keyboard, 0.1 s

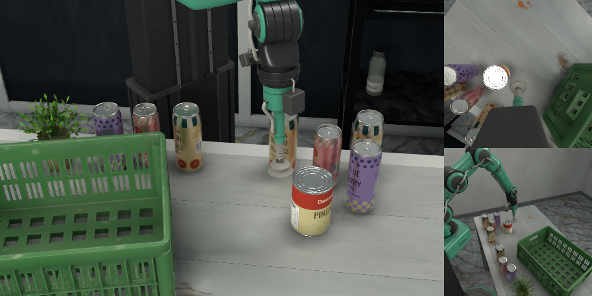R 85 732 890, 4 99 -14, -80 -6 -60, 40. Camera 887, -2 61 80, 100 3 0

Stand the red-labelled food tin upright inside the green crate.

> d11 f3 w4
